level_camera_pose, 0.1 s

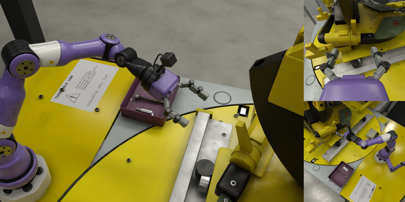R 93 572 470, 78 32 -53, -56 0 -83, 82. Camera 850, -1 75 66, 100 2 0
R523643368578532447444500417082

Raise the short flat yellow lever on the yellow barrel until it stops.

done
